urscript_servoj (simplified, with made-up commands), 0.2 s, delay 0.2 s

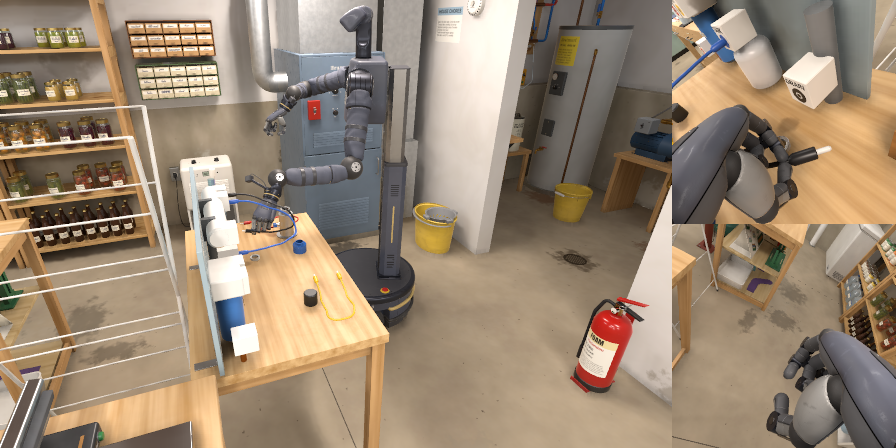R joints 71 29 -83 120 40 -80 80, 468 5 272, -3 13 -99, 97 23 0, 8, tips 18 30 106, 18 64 108, 6 43 74, -10 41 66, -21 40 60. L joints 3 25 23 81 -9 -63 72, 459 620 65, 28 4 -96, -8 -99 -7, 0, tips 18 -38 107, 19 -53 108, 7 -45 63, -10 -43 56, -22 -41 51. Torso joints 791. Base. Camera 119 1928 766, 3 -89 -45, -100 -3 -1
right: servoj([1.2369, 0.5093, -1.4508, 2.0948, 0.6978, -1.3997, 1.3930])
right: rq_move(234)
right: set_thumb([0.018, 0.030, 0.106])
right: set_index([0.018, 0.064, 0.108])
right: set_middle([0.006, 0.043, 0.074])
right: set_ring([-0.010, 0.041, 0.066])
right: set_little([-0.021, 0.040, 0.060])
left: servoj([0.0498, 0.4381, 0.4074, 1.4166, -0.1605, -1.0920, 1.2565])
left: rq_move(255)
left: set_thumb([0.018, -0.038, 0.107])
left: set_index([0.019, -0.053, 0.108])
left: set_middle([0.007, -0.045, 0.063])
left: set_ring([-0.010, -0.043, 0.056])
left: set_little([-0.022, -0.041, 0.051])
set_torso([0.791])
set_base([0.000, 0.000, 0.0000])

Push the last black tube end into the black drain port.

right: rq_move(233)
right: set_index([0.018, 0.063, 0.108])
right: set_middle([0.007, 0.043, 0.074])
right: set_ring([-0.010, 0.041, 0.065])
left: servoj([0.1692, 0.3857, 0.5398, 1.2637, -0.3413, -1.0957, 1.5504])
left: rq_move(254)
left: set_thumb([0.020, -0.054, 0.097])
left: set_index([0.023, -0.038, 0.097])
left: set_little([-0.021, -0.041, 0.051])
